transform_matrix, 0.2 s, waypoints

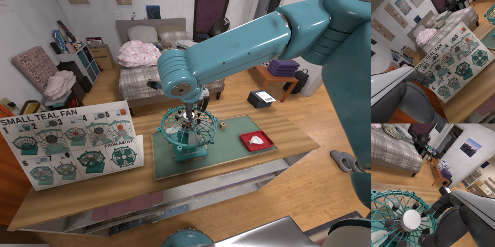R 481 -141 255, 6 -3 -100, 61 -79 6, 47, tips 15 15 124, 24 77 125, 6 78 125. L 300 427 317, 0 0 -100, -100 0 0, 96, tips 15 12 123, 21 -106 124, 4 -106 125. Base. Head -14 46. Camera 160 -20 550, 68 -17 -72, -25 -97 0
right matrix: 0.793 0.606 0.063 0.481 0.608 -0.793 -0.032 -0.141 0.031 0.064 -0.997 0.255; gripper: 0.047; thumb: 0.015 0.015 0.124; index: 0.024 0.077 0.125; middle: 0.006 0.078 0.125
left matrix: 0.000 -1.000 0.000 0.300 -1.000 0.000 0.001 0.427 -0.001 0.000 -1.000 0.317; gripper: 0.096; thumb: 0.015 0.012 0.123; index: 0.021 -0.106 0.124; middle: 0.004 -0.106 0.125
base: 0.000 0.000 0.000
head: -0.250 0.799

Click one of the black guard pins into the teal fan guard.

right matrix: 0.924 0.378 0.064 0.473 0.381 -0.923 -0.052 -0.148 0.039 0.072 -0.997 0.255
left matrix: 0.000 -1.000 0.000 0.300 -1.000 0.000 0.000 0.427 0.000 0.000 -1.000 0.317
